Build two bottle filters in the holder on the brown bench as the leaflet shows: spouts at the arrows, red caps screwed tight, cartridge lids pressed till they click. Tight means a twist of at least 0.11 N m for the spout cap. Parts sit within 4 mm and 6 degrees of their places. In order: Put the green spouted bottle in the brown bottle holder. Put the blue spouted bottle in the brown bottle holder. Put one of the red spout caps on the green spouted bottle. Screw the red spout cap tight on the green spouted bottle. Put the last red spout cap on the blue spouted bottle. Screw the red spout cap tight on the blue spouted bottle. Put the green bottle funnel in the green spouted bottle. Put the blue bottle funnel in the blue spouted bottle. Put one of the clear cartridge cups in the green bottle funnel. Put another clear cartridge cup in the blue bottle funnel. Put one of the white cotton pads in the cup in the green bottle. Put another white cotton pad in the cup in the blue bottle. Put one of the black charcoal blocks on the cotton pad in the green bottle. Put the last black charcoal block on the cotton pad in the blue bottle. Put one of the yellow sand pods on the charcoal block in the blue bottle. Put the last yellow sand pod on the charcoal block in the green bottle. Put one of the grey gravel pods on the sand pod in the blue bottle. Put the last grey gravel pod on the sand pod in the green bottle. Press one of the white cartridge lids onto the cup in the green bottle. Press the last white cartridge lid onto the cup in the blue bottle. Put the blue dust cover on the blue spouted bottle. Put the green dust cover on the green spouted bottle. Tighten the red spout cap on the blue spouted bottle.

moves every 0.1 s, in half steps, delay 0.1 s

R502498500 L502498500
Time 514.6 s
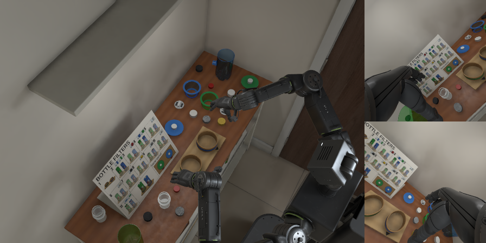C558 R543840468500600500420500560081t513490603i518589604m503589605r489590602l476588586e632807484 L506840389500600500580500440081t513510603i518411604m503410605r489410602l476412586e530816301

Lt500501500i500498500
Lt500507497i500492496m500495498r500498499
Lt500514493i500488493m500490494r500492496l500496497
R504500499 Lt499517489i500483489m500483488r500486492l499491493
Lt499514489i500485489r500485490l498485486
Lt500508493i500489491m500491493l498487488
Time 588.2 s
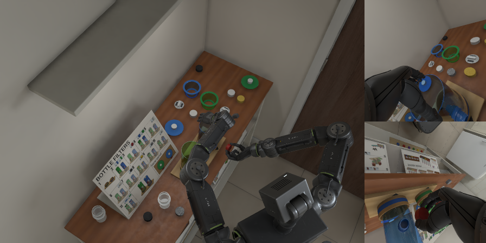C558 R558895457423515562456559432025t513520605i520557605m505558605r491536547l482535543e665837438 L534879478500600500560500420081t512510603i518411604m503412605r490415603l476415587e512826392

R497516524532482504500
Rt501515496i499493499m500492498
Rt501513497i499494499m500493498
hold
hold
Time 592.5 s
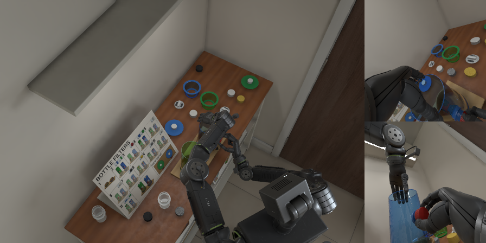C558 R549898469413500549537433565024t514520604i521556605m505557605r491536547l482535543e647897414 L534878478500600500560500420081t513510603i518412604m503412605r489415603l476415587e512826392

R498500498500502502500t500498500i500501500m500501500
R498500500524502487500t500498500i500501500m500502500 Lr501504501
R498498498553500471500t500495500i500505500m500505500r500499501l500500501e497482524
R498498498584500451500t499495500i499507500m500505500r500500503
R500498498606500438500t499497500r500498505l500498504
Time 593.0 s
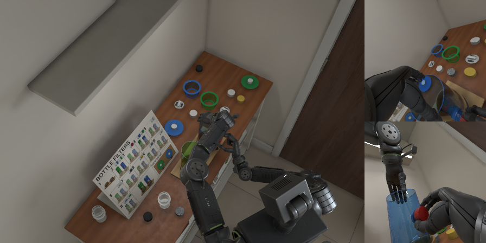C558 R548898469413499550538435566032t514516604i521560605m505561605r491536547l482535543e646897414 L534879478500600500560500420081t511510603i518411604m504412605r489415603l476415587e512826392

R500500498621500430500i499502500m500502500r500499503l500499503e502452555
R500500498628500425500r500498503l501499505
R501500496630500423500r500499503
R500500498630500423500l501499502 Lt500486503r500503500
R500500498630500423500l500500501
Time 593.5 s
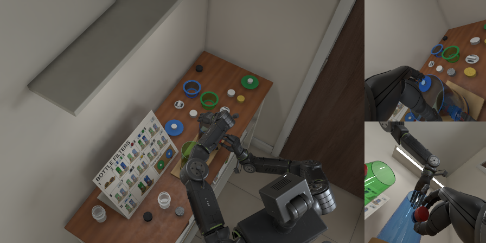C558 R548898469413499550505400507040t513513604i520565605m505565606r491534552l482533548e647888423 L534879478500600500560500420081t511510603i518411604m504412605r489415603l476415587e512826392

R500500498630498423500r500500502l500500501e527420552
R500498498632498423500l500500501
R500498500632500423500
R502498500632500423500
R502498500632500423500
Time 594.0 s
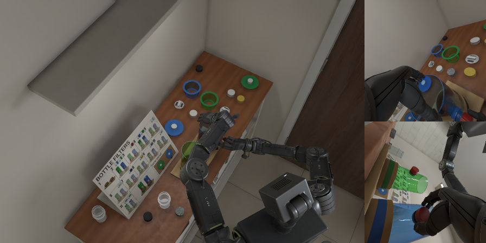C558 R548898469413499550458447426040t513513604i520565605m505565606r492533556l482533550e653874432 L534879479500600500560500420081t511510603i518411604m504412605r489415603l476415587e512826392

R502496498630500421500
R502496498628500423500t500503500i500497500m500497500 Lt501486503m500503500r501504501
R500496500617500431500t500505500i500495500m500495500
R500494500601500443500i500495500m500495500
R500494500568500461500t500504500i500495500m500494500
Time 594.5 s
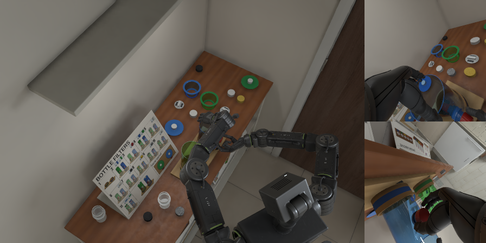C558 R548899468413500549453534418037t513514604i520563605m505564606r492533556l482533550e659857438 L534879478500600500560500420081t512510603i518412604m503412605r489415603l476415587e512826392

Rt500499500i500495500m500494500
R500496498i500495500m500494500
R500498498500500498500i500497500m500499499
R500498498476500513500t500510499i499497499m500496498r500500499l500500499 Lt499485503i500511502r500502500
R498498498449500529500t501519496i499493498m500492497r500500497l500500498e506558485
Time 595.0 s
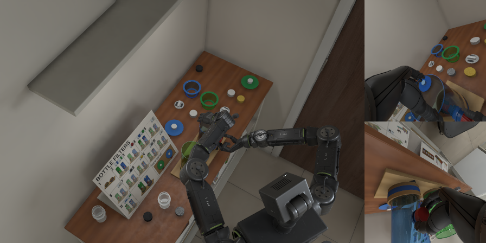C558 R549898469413499549464570438029t513516604i520556606m505557606r492533556l482533550e658847440 L534879478500600500560500420081t513510603i517412605m503412605r489416603l476415587e512826392

R498498498416500549500t502525493i498489497m500488496l501500498
R500498498394500562500i498489496m499488495l501500498 Lt499485503i500508502r501503501
R500498500379500572500t503524493i498488497m499487495r500500498l501501498
R502498500372500577500r500500498e470598472
R502498500370502579500r500500498l500500498
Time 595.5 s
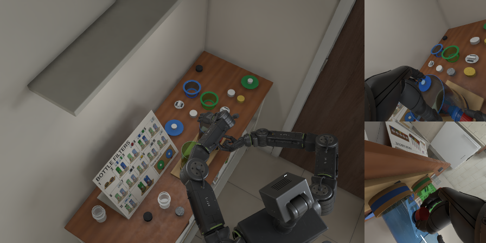C558 R548898469413501549452519414024t512519604i520555605m505556605r492533553l482533547e658861437 L534879478500600500560500420081t512510603i518413605m503412605r489415603l476415587e512826392

R502498500370502579500t504524492i499489496r500500498l500500498
R502498502370502579500
R502500500370502579500r500500498l500500498
R502500500370502579500e462580454
R502502500370502579500
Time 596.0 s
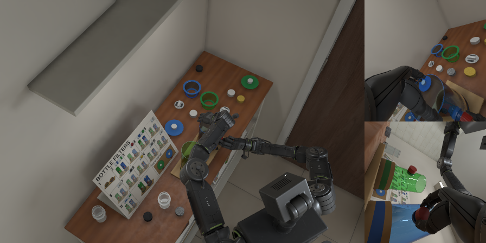C558 R548898469413500549466428440024t513520604i521555605m505556605r492533550l482534545e651878430 L534879478500600500560500420081t512510603i518413605m503412605r489415603l476415587e512826392

R502502500368502577500t503523493i497488496r500501499l500501499
R502502498368502577500
R502502498368502577500e486560441
R500502498370502577500
R500502498381502570500r500501499l500501499
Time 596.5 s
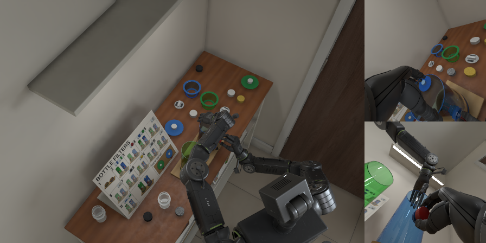C558 R548898469413500549511403520024t513520604i520556605m505556605r492534548l482534543e647891420 L534879478500600500560500420081t513510603i518413605m503412605r489415603l476415587e512826392

R501502496399500559500
R501502496432500541500
hold
Rt500523493r499501500
R500502498494500503500
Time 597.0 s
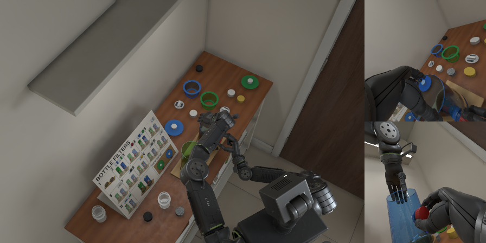C558 R548898469413499549540442570024t514520604i520556605m505556605r492535547l482535542e646898412 L534879478500600500560500420081t513510603i519413605m504412605r490415603l476415587e512826392

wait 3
Rt500517495i499490497m500490496
Rt500506499i500497499m500497499 Lt498485503i499509502m500504501r501502500
Rt500499500i500501500m500501500
R501500496505500497500t500499500m500501500
R501500496526502485500t499498500i499501500m500501500e498490516
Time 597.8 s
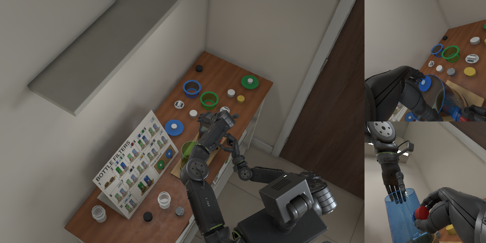C558 R548898469413499549541444572026t514519604i520558605m505557606r491536547l481535542e646898412 L534879478500600500560500420081t513510603i518413605m504412605r490415603l476415587e512826392

R498498498553502469500t499498500i499502500m500502500
R498498498584502451500t499495500i499505500m500506500r500499501l500499501
R498498498608500438500i500507500m500507500r500499504l501498502
R500498498621500430500t499497500i500504500r500499503l500499503
R500498498628498425500r500499506l501499505e506444559
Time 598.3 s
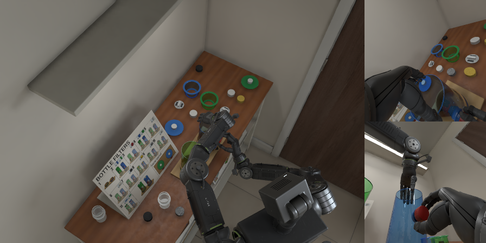C558 R548898469414499550524411539038t513514604i519565606m505564606r491535549l482534544e646895416 L534879478500600500560500420081t511510603i518413605m504412605r490415603l476415587e512826392

R500500498630500423500
R501500496630500423500l500500503 Lt501485503m500503500r500503501
R500500498630500423500m501500499r500500502
R500500498630498423500l500500501e527420554
R500500498632498423500
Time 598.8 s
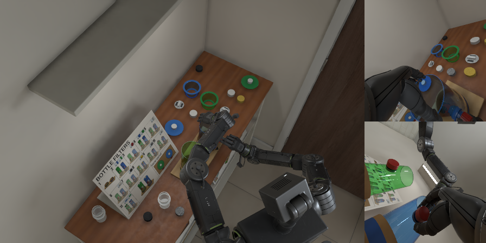C558 R548898469414499550476413457040t513513604i519565606m505565605r491534555l482534549e649884426 L534879478500600500560500420081t512510603i518413605m504412605r490415603l476415587e512826392

R500498498632498422500t500501500
R502498500632500423500
R502496500632500423500l500500501
R502496500632500423500
R500496500630500425500t500503500i501497500m500498500l501499501
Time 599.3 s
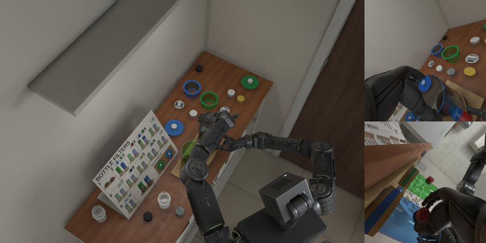C558 R548899469413499550451495413039t513514604i519565606m506565605r491534555l482533550e656868434 L534879478500600500560500420081t512510603i518413605m504412605r490415603l476415587e512826392

R500496500617500431500t500505500i501495500m500496500
R500494500599500441500i500495500m500496500
R502494500568502461500t500501500i500494500m500496500
Rt499499500i500494500m500496501
Ri500494500m500496501
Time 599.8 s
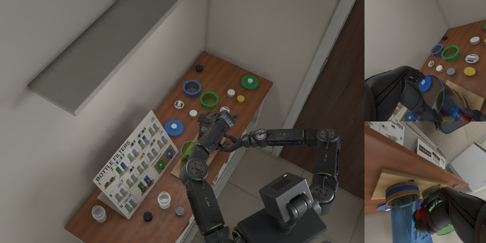C558 R548898469413499550463568436030t513517605i520558606m506560605r491534555l482532550e658850440 L534879478500600500560500420081t512510603i518413605m504412605r490415603l476415587e512826392

R500498498500500498500i500499500m500495500
R498498498476500513500m500494500
R498498498450498527500t500502500i499497499m500498499e504554486
R499498496417498547500t501515497i499490498m499493497r500500499l500501499
R500496498394500562500t503528492i498485495m499488494r500500497l500500498
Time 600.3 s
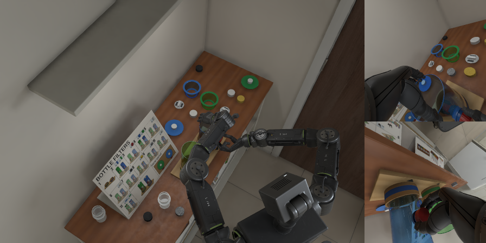C558 R548898469413500550461563432029t512515605i520556606m506556606r491534555l482532550e658851440 L534879478500600500560500420081t513510603i518413605m503412605r489415603l476415587e512826392

R500496498381500572500t505535487i498483494m499484493
R502496500376502576500l501500498e472598470
R502498500374502577500t505534487i497482493m499484493r500500498l501500498
R502498500372502577500r500500498
R502500500372502577500m499483493r500500498l500500498
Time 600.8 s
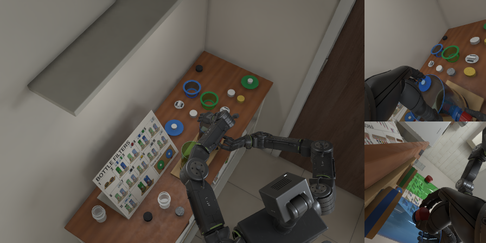C558 R548898469413501549453472417023t511519604i522553605m505555605r491534552l483533547e655868434 L534879478500600500560500420081t513510603i518413605m503412605r489415603l476415587e512826392

R502500500372502577500
R502500500372502577500t507533487r500500498l500500498e462580454
R502500500370502577500
R502502498370502577500
R500502498370502577500i495481493r500501498l500501499 Lt497485503i499509502m500503501r501502500
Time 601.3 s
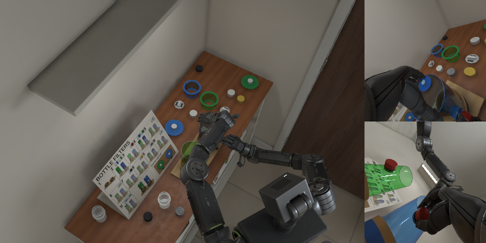C558 R548898469413500549486404475023t512519604i522553605m504555605r492533549l482533545e649884427 L534879478500600500560500420081t514510603i518413605m503412605r489415603l476415587e512826392

R500504498370502577500e484560443
R500504498372500575500
R500504498383500569500
R499504496401500557500i498479491r500501499l500501499
R499504496432500539500
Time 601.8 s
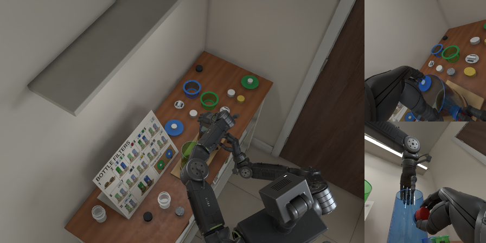C558 R548897470413499549531421553023t511519604i520554606m504555606r492534548l482534544e646895416 L534879478500600500560500420081t514510603i518413604m503412605r490415603l476415587e512826392

R499504496
R499502496482500510500
Rt509532487i491480491r500501500
hold
Rt511532487i490479490m501483492
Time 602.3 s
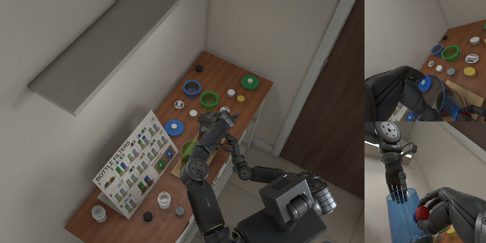C558 R548898470413499550540440569020t509520604i527551605m503555606r492535547l482535543e646898412 L534879478500600500560500420081t512510603i518413605m503412605r490415603l476415587e512826392

Rt508524492i491484493m501487494 Lt498489503i499506502m500502500
Rt503509498i497494498m500495498 Lt499496501i500502501m500501500r500501500
Rt500499500i502499500m499500500 Lt500501500i500499500m500499500r500499500
Ri502500500m499501500 Lm500498500r500498500l500499499
Rt500498500i501501500m500501500 Lt500501500i500499500m500498500r500498500l500498499
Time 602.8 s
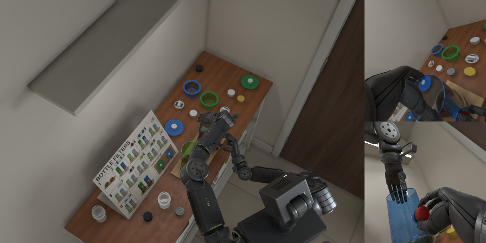C558 R548898469413499550540440569024t508519604i527554606m503556606r492536547l482535543e646898412 L534879478500600500560500420081t513513602i518411604m503411605r490414603l476415587e512826392

Rt500498500i500501499m500502500 Lt500501500i500499500m500497499r500497500l500497498
Rt501496500i500507499m500505499r500500501l500500501 Lt500503499i500496498m500494497r500494498l500496497
Rt503493500i497514499m501510499r500500503l500499503 Lt500509495i499490494m500490494r500492496l500492495
Rt503496501i495512500m501507500r500499503 Lt499508495i499491494m500493495r500492496
Ri494506500m502504500r500498506l501499504 Lt500504497i499496497m500497498r500494496
Rt502500500i496500500l500500503 Lt500498500r500496498
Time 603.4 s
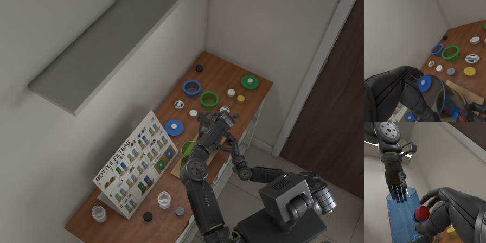C558 R548898469413500549540440569041t511513604i525566605m504565605r492535550l481534545e646898412 L534879478500600500560500420081t513522598i518402599m503402600r490405600l477409584e512826392

Ri497498501r500499504 Li500501501l500497498
Rl500500501
Ri499499500l501499502
Rr500500501
hold
hold
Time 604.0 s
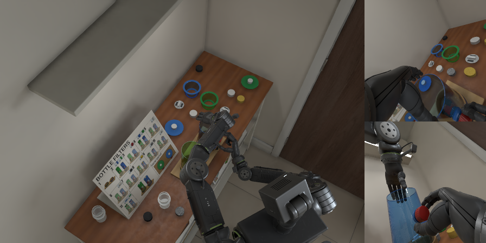C558 R548898469413500549540440569041t513513604i520565605m505566605r492534556l482533550e646898412 L534879478500600500560500420081t513519598i517402599m503402600r489401597l477405580e512826392

hold
hold
L499498496
L497498495
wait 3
R509498493 Lt500498502i500504503m500503502r500504502l500502501
R516498488 Lt500492505i500510506m500509505r500509505l500507505
R527498484 Lt500489505i500515505m500512504r500513504l500510507
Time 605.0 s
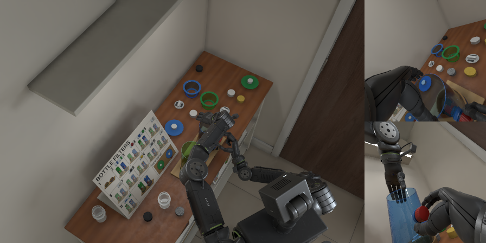C558 R548898469413500549540440569041t513513604i520565605m505566605r492534556l482533550e646898412 L534879478500600500560500420081t513519599i517403601m503403601r490403599l477406581e512826392

R529498480 Lt500488504i500514503m500512502r500512503l500510506
R529500482 Lt500495502i500500501m500499500r500504501l500504502
R522498485 Lt500489504i500499501m500497500
R514500490 Lt500484504i500502501m500499500
Lt500484504i500508503m500502500l500499500
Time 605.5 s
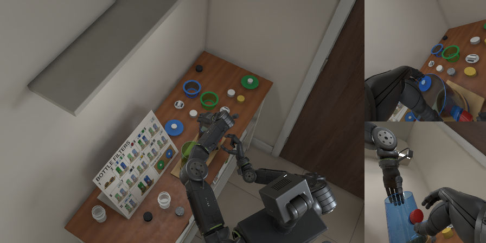C558 R553898466413500550540440569041t513513604i520565605m505566605r492534556l482533550e651898410 L534879478500600500560500420081t513513602i518408603m503409604r489413602l477415587e512826392

Li499511503m500504500r500503501
Lt500488503m500505501l500501501
L501500496500506500500e494512499
L501500496500512500500i500509503m500503501e490512499
hold
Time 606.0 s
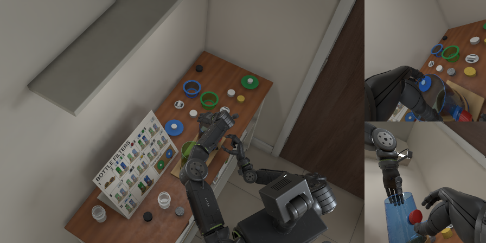C558 R554898466413500549540440569041t513513604i520565605m505566605r492534556l482533550e652898410 L534879478500600500559500419081t512511603i517411604m503411605r489414603l476415588e512826392

Lt500490502i500506502m500502500r500501500
Lt500497501i500503501m500501500
Lt500501500i500501500m500499500r500499500
Lt500502499i500499499m500498500r500498500l500499499
Lt500502499i500498499m500498500r500497500l500498499
Lt500502499i500497498m500497499r500497499l500497498
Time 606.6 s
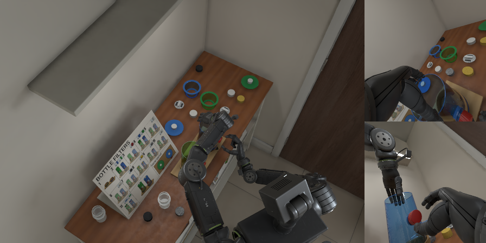C558 R554898466413500549540440569041t513513604i520565605m505566605r492534556l482533550e652898410 L534879478500600500556500417081t512514602i518409603m503410605r489413603l477416588e510827392

Lt500504497i500494496m500493496r500493496l500495497
Lt500506497i500493496m500493496r500492496l500492494
Li500496498r500492496
hold
Ll499496497
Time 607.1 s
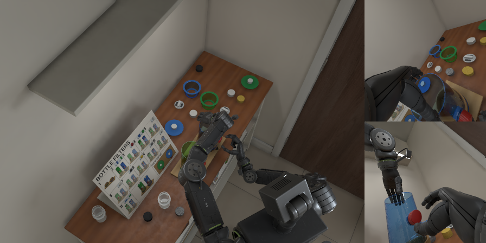C558 R554898466413500549540440569041t513513604i520565605m505566605r492534556l482533550e652898410 L534879478500600500556499417081t513520599i518402599m503402601r489404599l477410584e510827392

hold
Lt500499500
Lt500499500l500497498
hold
Ll500497498
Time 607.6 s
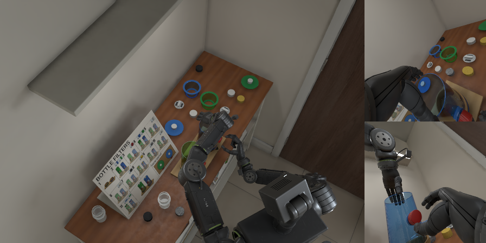C558 R554898466413500549540440569041t513513604i520565605m505566605r492534556l482533550e652898410 L534879478500600500556500417081t513519599i518402599m503402601r489402598l477407582e510827392

Ll499498498
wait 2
R512490504499494490500 L499484496l500497498
R523484509499486476500e551460525 L499468496
R538474517497478461500e580432537 L499446496
R547470523497470449500 L500430498500502500500l500499499
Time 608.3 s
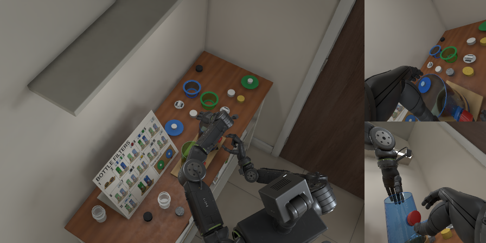C558 R555898467412503548536439570041t513513604i520565605m505566605r492534556l482533550e655896411 L534877478500600500556500417081t513519599i518402599m503402601r489402598l477405581e510827391

R551470525498466443500 L498418498
R553470526500462441500 L496418497502502502500
R551474525500460441500 L498424498
R551476525500460439500 L501436496
R549478527502460440500 L503456496500498500500l499498498
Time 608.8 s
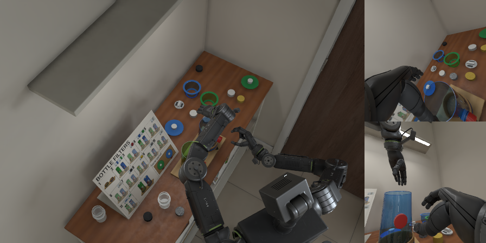C558 R564894471411535528497433575041t513513604i520565605m505566605r492534556l482533550e672877419 L533863478500600500555500417081t513519599i518402599m503402601r489402598l477406581e510820390

R547482527504460440500
R545484526504460440500
R543486524506458442500
R541486524506458442500
R541490524506460442500
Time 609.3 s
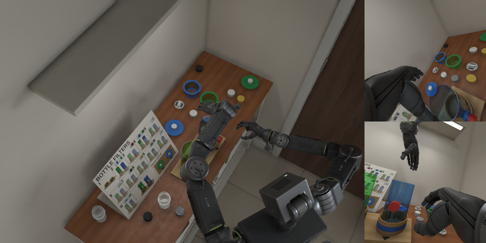C558 R573892476427568507452442566041t513513604i520565605m505566605r492534556l482533550e680857424 L534858478500600500556500417081t513519599i518402599m503402601r489402598l477406581e512818390

R541494526508460441500 L499498496
R541498526510462441500
R539500526511460439500
R537502523513462439500
R535506523513462439500
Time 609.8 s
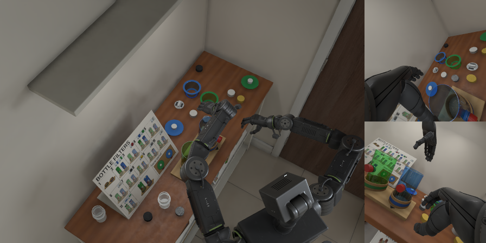C558 R582892481457590496419463545041t513513604i520565605m505566605r492534556l482533550e678847429 L534858478500600500556500417081t513519599i518402599m503402601r489402598l477406581e512818390

R535510521514464441500
R532510519513468449500
R526510514510474457500
R517506508508482471500
hold
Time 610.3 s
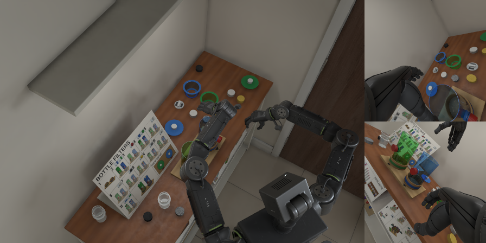C558 R589895485493600499403493522041t513513604i520565605m505566605r492534556l482533550e671844434 L534858478500600500556500417081t513519599i518402599m503402601r489402598l477406581e511818390

hold
hold
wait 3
R499498496
R497498495
hold
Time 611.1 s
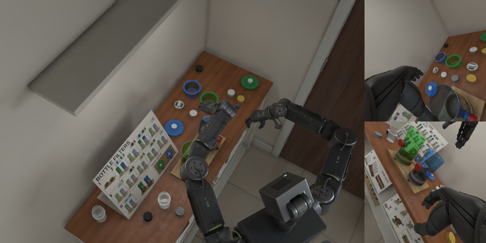C558 R591895486500600500402500518041t513513604i520565605m505566605r492534556l482533550e670843435 L534858478500600500556500417081t513519599i518402599m503402601r489402598l477406581e511818390

hold
hold
hold
B503496504
B508488512
B515479521
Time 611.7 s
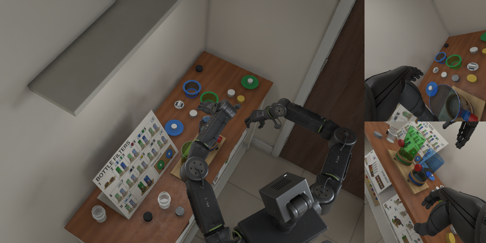C558 R590895487500600501402500517041t513513604i520565605m505566605r492534556l482533550e669844436 L533858478500600500556500417081t513519599i518402599m503402601r489402598l477406581e512818391

B521470529
B527463536
B532456542
B537451548
B540447553
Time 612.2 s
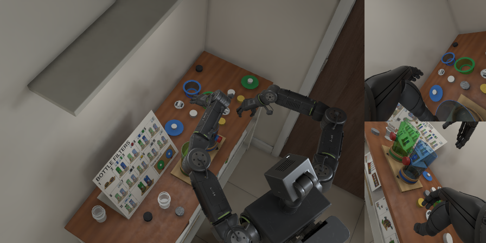C558 R580895506500600500400500506041t513513604i520565605m505566605r492534556l482533550e665844461 L525858491500600500566500425081t513519599i518402599m503402601r489402598l477406581e514818399

B542444556
B544443557
B544442558
B543444556
B541446554
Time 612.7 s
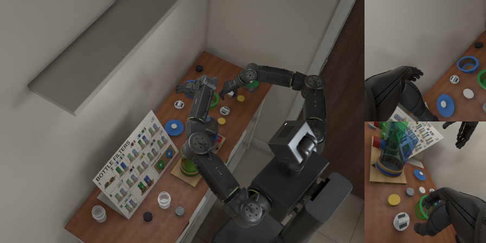C558 R559895533500600500401500485041t513513604i520565605m505566605r492534556l482533550e651844506 L508858508500600500580500440081t513519599i518402599m503402601r489402598l477406581e515818415

R501496494500500500500 B538450549
B533455545
B528462538
B523469531
B517476523
